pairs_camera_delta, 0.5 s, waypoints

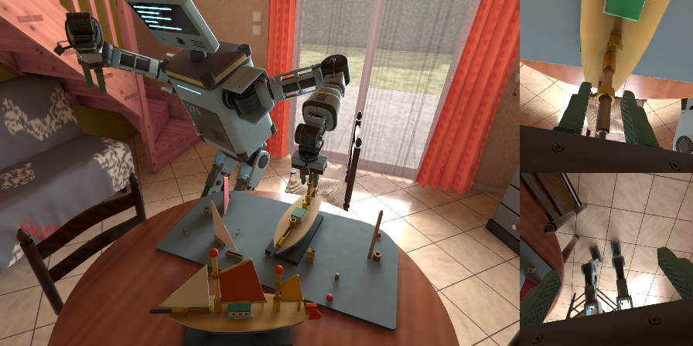R -599 -317 1137, -1 86 51, -71 -37 60, 110. L 177 33 1106, 12 72 68, -88 -24 41, 35. Base. Camera 779, 1 -86 -51

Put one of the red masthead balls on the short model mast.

R: position x=+0 y=+0 z=+0 rotation rx=+0.1 ry=+0.1 rz=+0.1 | L: position x=+1 y=-53 z=-32 rotation rx=+0.6 ry=-0.1 rz=+0.2 | base forward=+0 left=+0 turn_left=+0.0
